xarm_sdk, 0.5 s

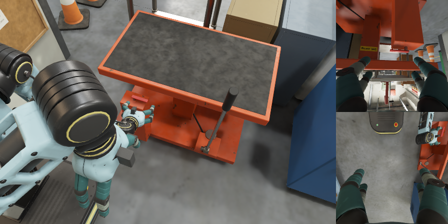R 470 68 1029, 0 0 -100, 0 100 0, 112, tips 19 -66 131, 19 66 131, -19 66 131, -19 -66 131. L 327 443 599, -13 80 -58, -99 -17 -1, 90, tips 18 53 131, 19 -53 131, -19 -53 131, -19 53 131. Camera 602 -30 1460, -16 50 -85, 94 34 3
right.set_servo_cartesian([469.6, 68.4, 1029.2, -179.9, -0.1, 180.0])
right.set_gripper_position(850)
right.move_thumb(18.6, -65.8, 131.2)
right.move_index(18.6, 65.7, 131.2)
right.move_middle(-18.6, 65.7, 131.2)
right.move_ring(-18.6, -65.7, 131.2)
left.set_servo_cartesian([327.5, 443.5, 599.1, -179.5, 54.7, -79.9])
left.set_gripper_position(683)
left.move_thumb(18.3, 53.2, 131.2)
left.move_index(18.6, -52.8, 131.1)
left.move_middle(-18.6, -52.8, 131.2)
left.move_ring(-18.6, 52.9, 130.9)

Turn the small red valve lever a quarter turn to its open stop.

right.set_servo_cartesian([469.7, 68.8, 1029.2, -179.9, -0.1, 180.0])
left.set_servo_cartesian([327.1, 440.1, 600.3, -179.7, 54.9, -79.9])
left.set_gripper_position(688)
left.move_thumb(18.6, 53.4, 131.3)
left.move_index(18.6, -53.2, 131.0)
left.move_middle(-18.6, -53.5, 131.2)
left.move_ring(-18.6, 53.3, 130.8)
